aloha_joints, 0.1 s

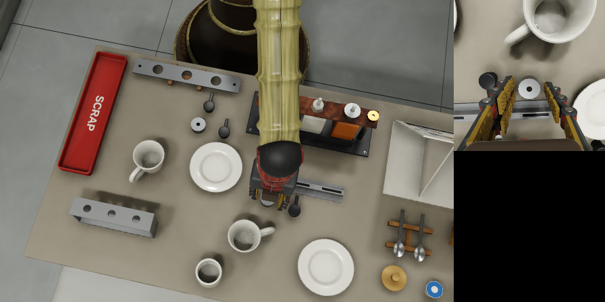R joints -38 59 16 54 0 51 16, 639 479 32, 0 0 -100, 37 -93 0, 48. Torso joints 255. Camera 965 582 1221, -29 -19 -94, -57 82 0
[-0.665, 1.027, 0.279, 0.939, 0.004, 0.888, 0.279, 0.36, 0.255]

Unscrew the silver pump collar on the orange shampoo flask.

[-0.665, 1.006, 0.275, 0.948, 0.004, 0.905, 0.301, 0.36, 0.255]
